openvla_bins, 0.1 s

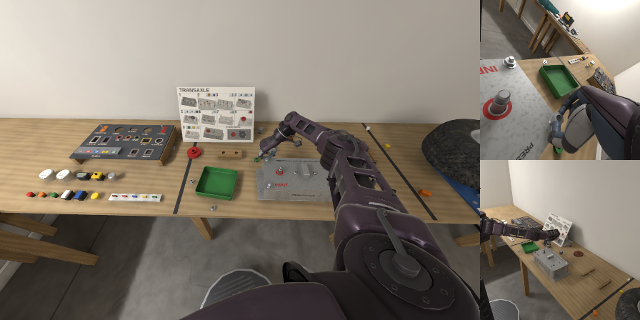R 120 -9 736, 0 64 77, -97 18 -15, 6, tips 16 25 91, 15 50 92, 5 37 54, -8 36 48, -18 35 44. Base. Head -20 50. Camera 671, 0 -64 -77

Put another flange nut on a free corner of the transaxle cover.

129 130 130 128 128 128 0 128 128 128 128 128 128 128 128 128 128 128 128 128 128 128 128 128 128 128 128
